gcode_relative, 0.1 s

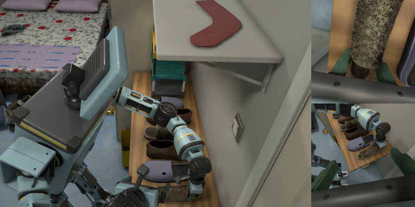R 444 -215 446, 5 81 -58, 99 3 12, 110. L 567 67 21, -9 -4 -100, -34 94 -1, 47. Base. Camera 574 -662 1152, -20 74 -64, 95 30 5

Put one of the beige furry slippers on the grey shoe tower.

T2 G91 G1 X-0.5 Y-0.2 Z4.0 A0.0 B0.0 C0.0 S37.0
